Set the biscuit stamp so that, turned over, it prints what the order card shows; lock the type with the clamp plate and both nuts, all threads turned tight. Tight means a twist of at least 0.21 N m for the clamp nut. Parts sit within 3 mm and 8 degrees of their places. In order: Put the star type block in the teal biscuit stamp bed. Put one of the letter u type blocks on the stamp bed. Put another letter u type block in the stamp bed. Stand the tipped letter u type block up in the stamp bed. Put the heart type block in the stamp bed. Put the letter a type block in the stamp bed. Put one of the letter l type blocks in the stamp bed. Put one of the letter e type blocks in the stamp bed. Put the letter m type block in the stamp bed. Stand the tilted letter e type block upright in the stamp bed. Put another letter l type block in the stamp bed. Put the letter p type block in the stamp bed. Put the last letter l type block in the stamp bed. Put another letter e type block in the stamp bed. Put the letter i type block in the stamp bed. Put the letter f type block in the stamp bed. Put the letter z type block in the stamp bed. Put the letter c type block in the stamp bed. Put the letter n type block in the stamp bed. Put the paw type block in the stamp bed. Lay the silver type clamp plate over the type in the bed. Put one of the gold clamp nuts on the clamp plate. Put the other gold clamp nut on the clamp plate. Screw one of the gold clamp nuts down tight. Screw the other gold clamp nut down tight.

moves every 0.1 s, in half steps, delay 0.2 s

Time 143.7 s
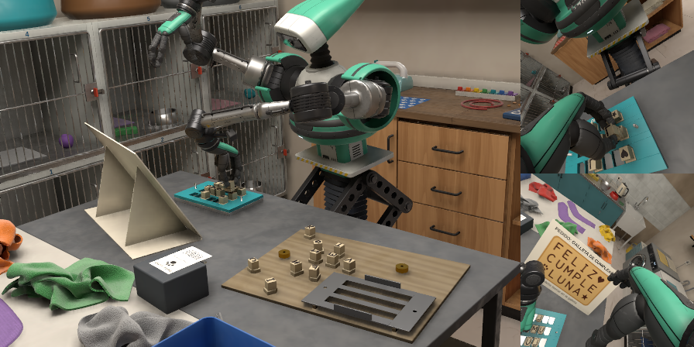C519 R433566699499600500418499443096t515488623i521606624m504606625r487607622l472604602e442568780 L465654682501600500440501420015t515468624i523438625m506438625r490457556l478459551e520589636

L500500500499500502500
hold
hold
L501508498502498500500t500485495m500507497
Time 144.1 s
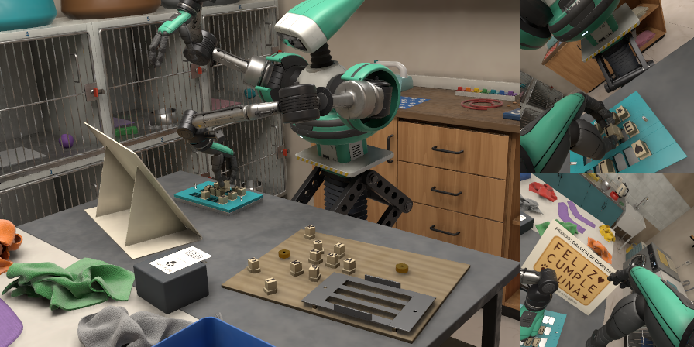C519 R433566699499600500418499443096t515488623i521606624m504606625r487607622l472604602e442568780 L463655684500600500435500424015t515468624i523438625m506438625r490457556l478459551e518589638

L501516498504498499500
L501522498
L501522498
L502522500
